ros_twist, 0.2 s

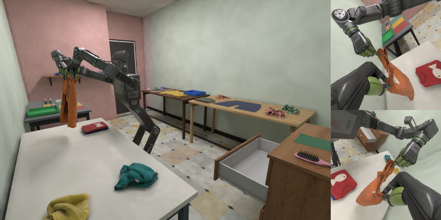R 524 -84 1279, 13 4 -99, -30 95 0, 0, tips 10 41 124, 17 50 125, 6 45 63, -10 43 56, -22 42 51. L 472 76 1277, 13 4 -99, -31 95 0, 0, tips 15 -41 125, 16 -56 127, 6 -45 63, -10 -43 56, -22 -42 51. Base. Camera 672 1519 1370, -57 -77 -27, -80 60 -2

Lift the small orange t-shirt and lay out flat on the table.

right_twist: {linear: {x: -0.028, y: -0.029, z: 0.010}, angular: {x: 0.02, y: -0.02, z: 0.00}}
right_gripper: {position: 0.000}
right_thumb: {thumb_x: 0.000, thumb_y: 0.000, thumb_z: 0.000}
right_index: {index_x: 0.000, index_y: 0.000, index_z: 0.000}
right_middle: {middle_x: 0.000, middle_y: 0.000, middle_z: 0.000}
right_ring: {ring_x: 0.000, ring_y: 0.000, ring_z: 0.000}
right_little: {little_x: 0.000, little_y: 0.000, little_z: 0.000}
left_twist: {linear: {x: -0.028, y: -0.029, z: 0.012}, angular: {x: 0.02, y: -0.02, z: 0.00}}
left_gripper: {position: 0.000}
left_thumb: {thumb_x: 0.000, thumb_y: 0.000, thumb_z: 0.000}
left_index: {index_x: 0.000, index_y: 0.000, index_z: 0.000}
left_middle: {middle_x: 0.000, middle_y: 0.000, middle_z: 0.000}
left_ring: {ring_x: 0.000, ring_y: 0.000, ring_z: 0.000}
left_little: {little_x: 0.000, little_y: 0.000, little_z: 0.000}
cmd_vel: {linear: {x: -0.164, y: -0.155}, angular: {z: -0.02}}
